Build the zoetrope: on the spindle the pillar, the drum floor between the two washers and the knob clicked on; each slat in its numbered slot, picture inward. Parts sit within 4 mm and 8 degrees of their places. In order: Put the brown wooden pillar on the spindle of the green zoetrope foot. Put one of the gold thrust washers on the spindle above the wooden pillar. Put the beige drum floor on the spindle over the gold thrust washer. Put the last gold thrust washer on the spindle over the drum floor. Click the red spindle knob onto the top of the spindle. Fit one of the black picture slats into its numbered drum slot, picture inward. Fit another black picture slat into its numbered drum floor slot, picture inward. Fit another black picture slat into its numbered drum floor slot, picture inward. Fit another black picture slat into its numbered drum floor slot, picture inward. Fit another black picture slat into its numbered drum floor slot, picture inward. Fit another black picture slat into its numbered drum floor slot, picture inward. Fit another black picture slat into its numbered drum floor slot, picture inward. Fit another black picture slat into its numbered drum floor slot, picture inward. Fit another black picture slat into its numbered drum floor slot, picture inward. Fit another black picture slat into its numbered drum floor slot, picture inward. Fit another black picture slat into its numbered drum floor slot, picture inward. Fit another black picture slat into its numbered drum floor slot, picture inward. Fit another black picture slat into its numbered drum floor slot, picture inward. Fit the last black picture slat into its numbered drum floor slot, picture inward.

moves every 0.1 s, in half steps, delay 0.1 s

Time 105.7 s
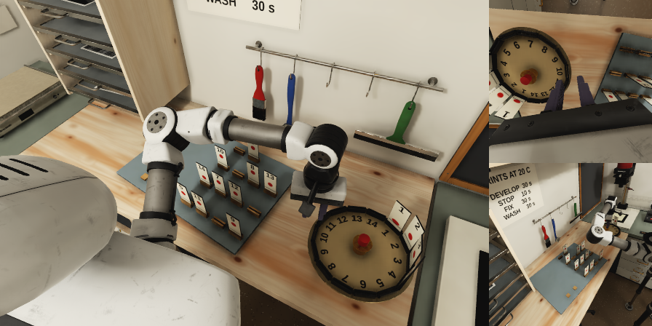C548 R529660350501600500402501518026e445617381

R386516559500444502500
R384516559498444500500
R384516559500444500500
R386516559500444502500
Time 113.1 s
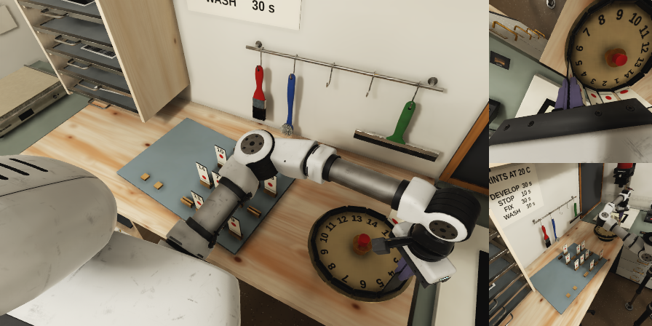C548 R574664313500600500473500596002e501622364

R500500500
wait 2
R500502500
R500506500
R500510500500498500500
R500512500
R500512500
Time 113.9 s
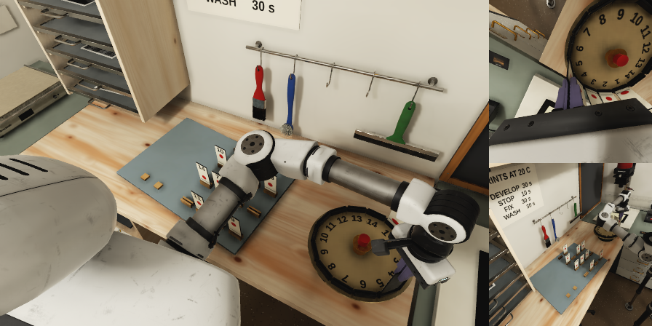C548 R574666313500600500472500596002e501623364

R500512500
R500512500
R500512500
R500510500
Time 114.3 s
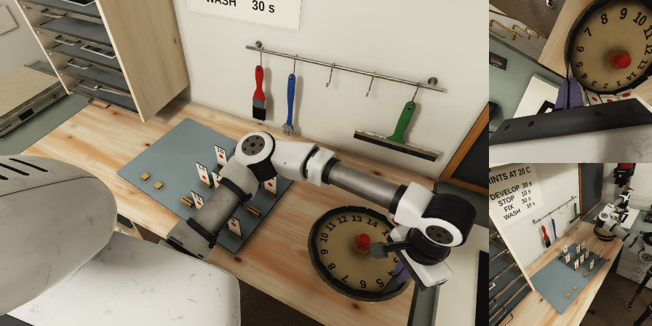C548 R574668313500600500472500596002e501624364

R500510500
R500508500
R500506500
R500504500500500500524
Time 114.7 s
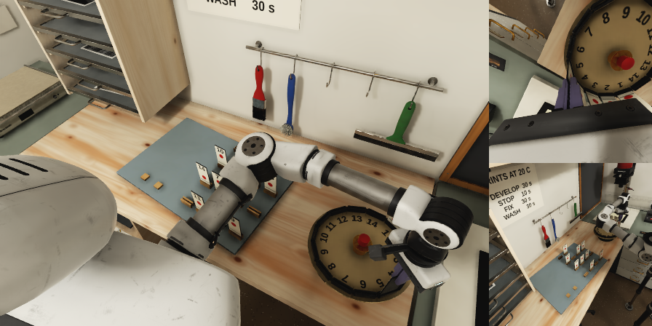C548 R574670313500600500472500596002e501625365

hold
hold
hold
hold
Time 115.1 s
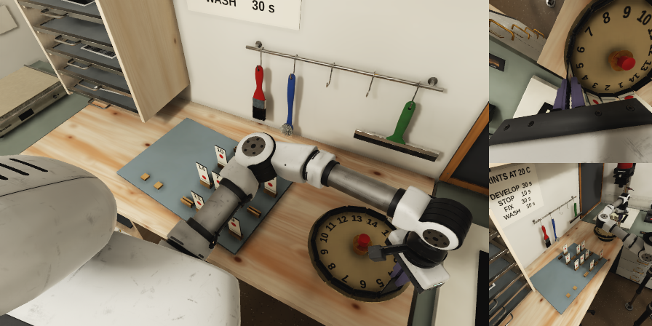C548 R574671313500600500472500596013e501625365

hold
hold
hold
R500484500
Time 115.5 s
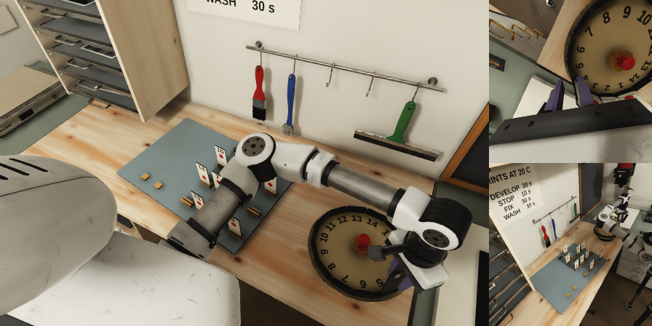C548 R574671313500600500472500596026e501625365

R500466500
R497446503
R492436512500498500500
R478446540500494500500
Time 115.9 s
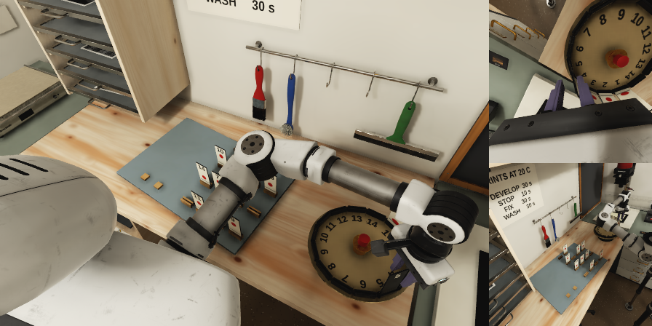C548 R573664313500600500472500596026e501622364

R464466566500488500500e445480531
R449486592500476500500
R438500606500462500500
R433510612498448502500
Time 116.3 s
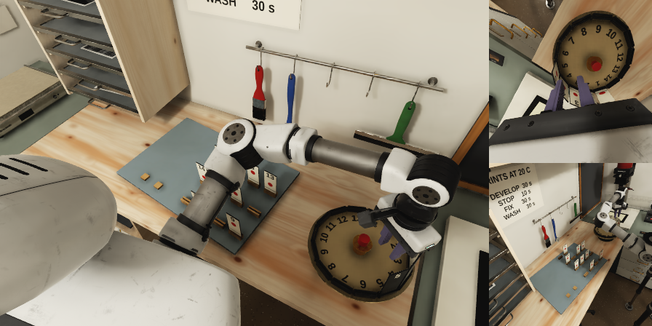C548 R566656326501600500462500593026e490618370

R435514611498440502500
R435516611500434500500
R435516611502430500500
R435516611500428502500
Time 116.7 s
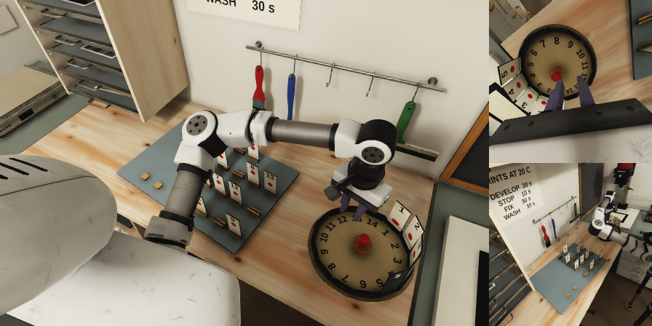C548 R550659354500600500422500563026e463619381

R434516609500428502500
R432518610500428500500
R432516610500428500500
R433516612500428500500
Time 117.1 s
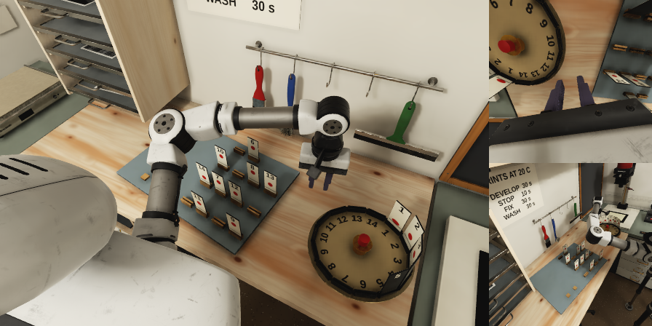C548 R538662374500600500402500520026e449620382

R435516611502430500500
R434516609502430500500
R432516610500430502500
R432516610500434500500
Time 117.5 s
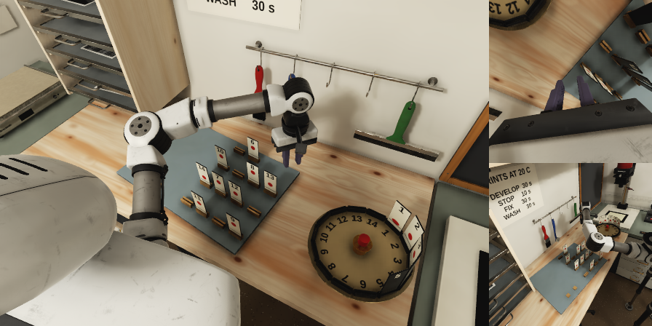C548 R521666402500600500408500460026e433621382

R434516609502440500500
R434516609502450500500
R436516607500462500500
R443518595500476500500
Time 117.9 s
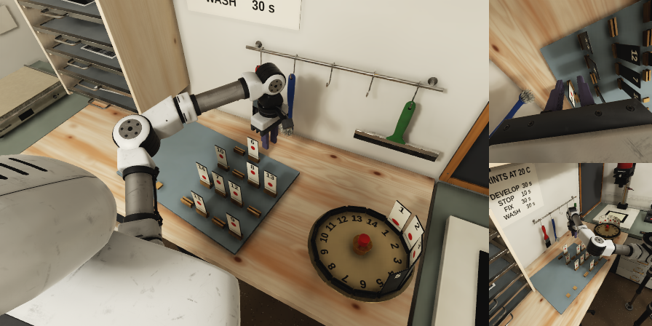C548 R509669423500600500430500428026e429622382

R456518576502488502500
R469520552502496502500
R483524533
R491524516
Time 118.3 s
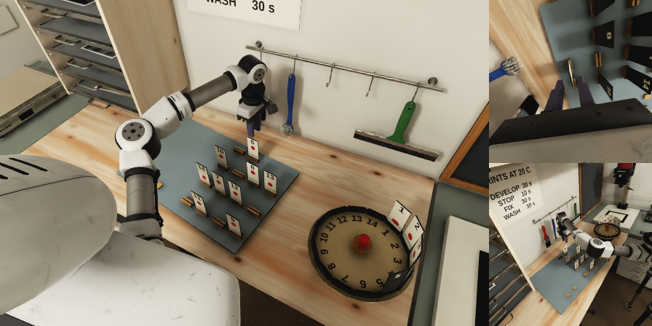C548 R498673439500600499440500420026e429626383

R499520504
R500512500
hold
R500502500
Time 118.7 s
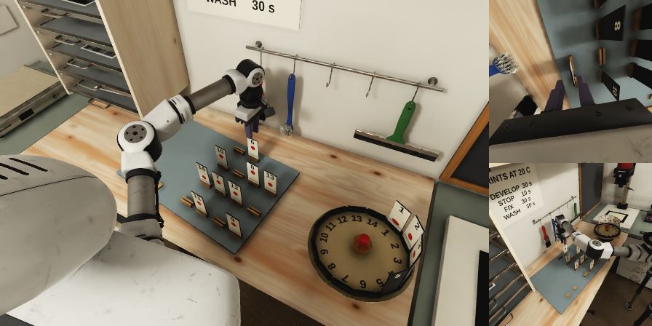C548 R497678442500600500440500420026e429628383

hold
hold
hold
R503512497
R503526495
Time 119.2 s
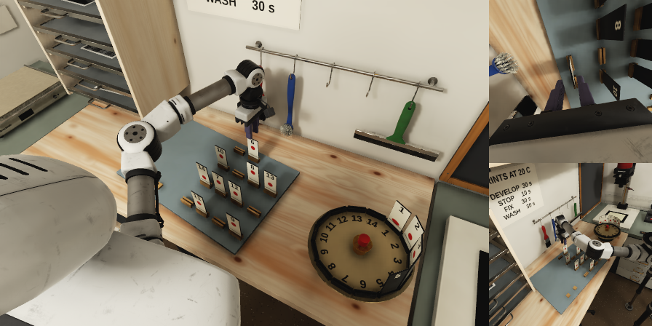C548 R497679441500600500440500420026e429629383

R502540498
R500546498
R502534500
R502518500
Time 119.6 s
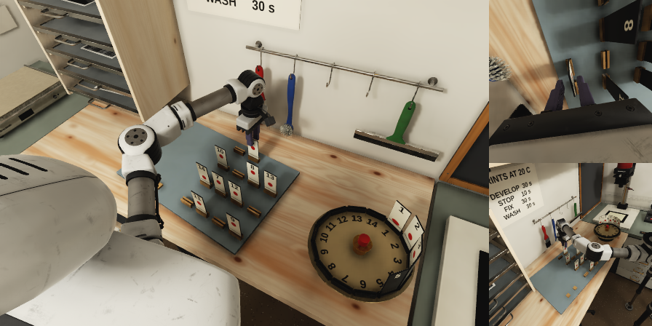C548 R498687441500600500440500420026e428632384

hold
hold
R498500500500500500474
hold
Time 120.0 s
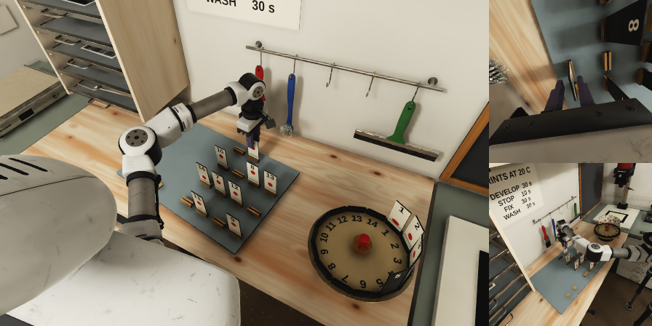C548 R498688441500600500440500420026e428633384

R500500500
hold
hold
hold
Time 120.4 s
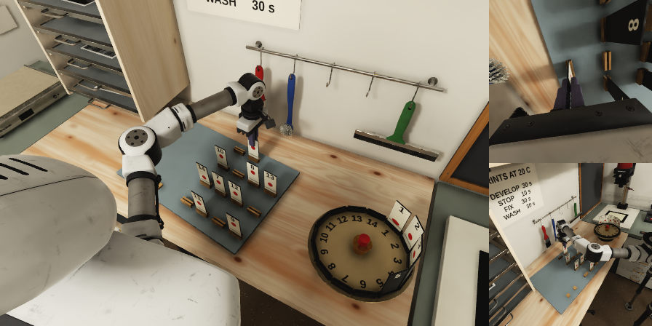C548 R498688441500600500440500420002e428633384

hold
hold
R500484500
R502464498
R506440490500502500500
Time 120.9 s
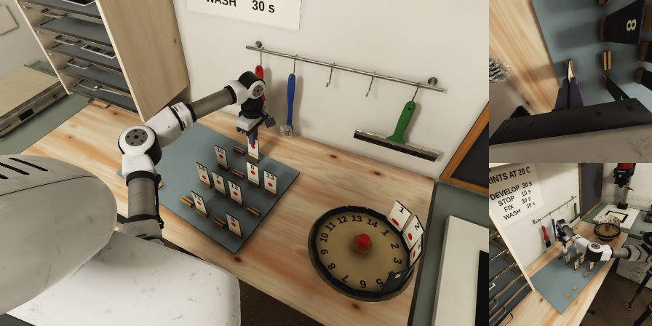C548 R498686441500600500440500420002e428632384

R512424479500506500500
R527424449500516500500
R545436418500528500500
R555452399498546500500
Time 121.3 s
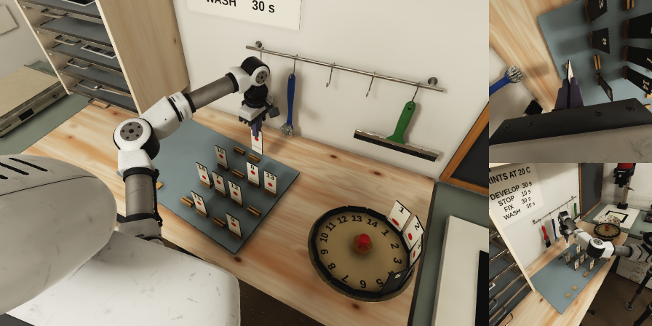C548 R502671433500600500433500426002e428625382

R562466394498560500500
R564478393498568500500
R563484396498574500500e525490501
R561488400498578500500
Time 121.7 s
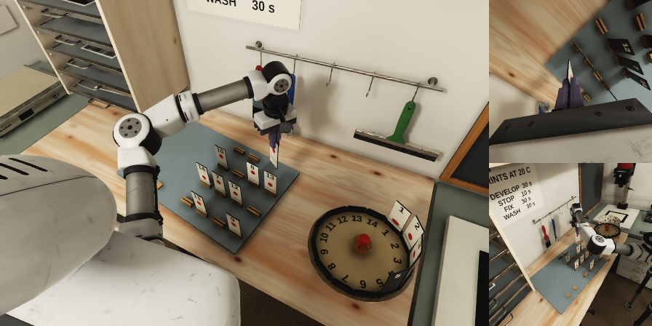C548 R517663407500600500405500470002e432620381

R564488402500578500500
R564488403500576500500
R564488403498576500500
R562488402498576500500
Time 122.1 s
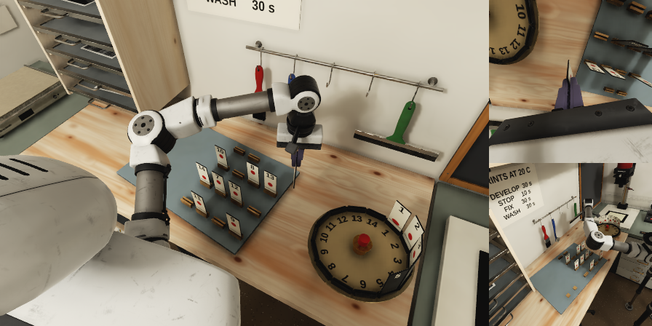C548 R531660386500600500404500528002e442620382

R559488398500576500500
R552488396500576500500
R550488394498578500500
R546488393498578500500
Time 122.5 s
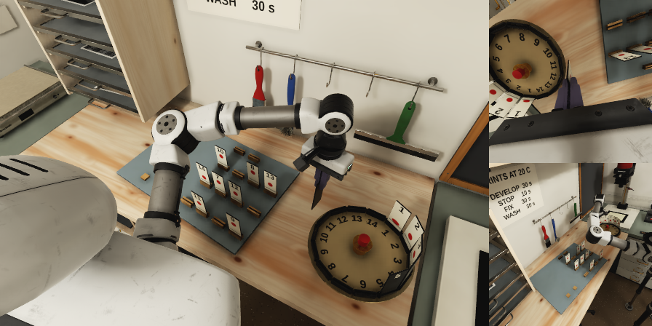C548 R541658366500600501430499571002e453620382

R543490392500576500500
R542490388500574500500
R543492384498572500500
R543496382498562500500
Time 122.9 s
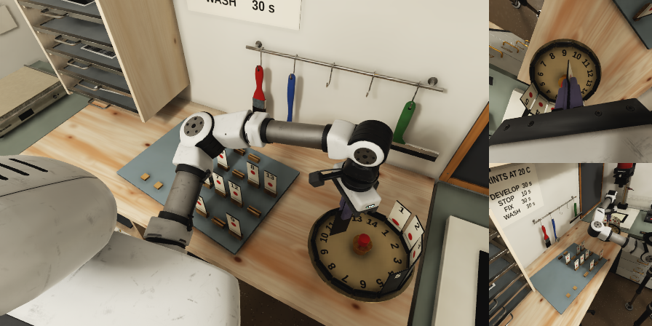C548 R550656342499600501480499598002e470621380

R541500384500550498500
R534508396500534498500
R528518414500520500500e555496469
R520528444500510500500
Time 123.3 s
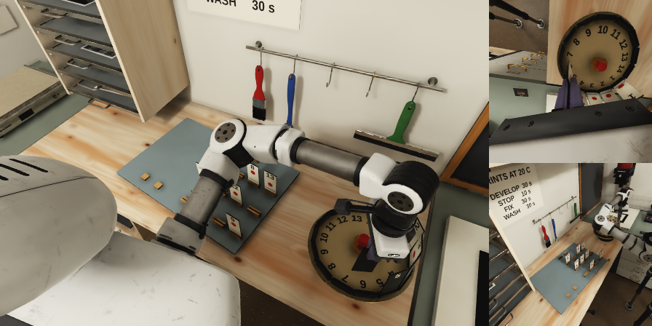C548 R559657318500600500513500599002e488621372

R511532469
R503528487
R499520496
R500512500
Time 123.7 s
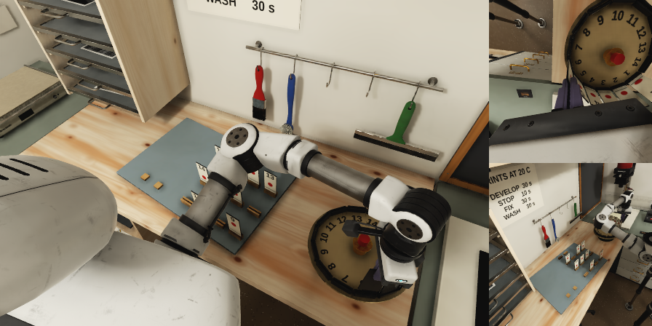C548 R561663312500600501516499599002e494622369

hold
R500502500
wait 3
R500502500
R500506500
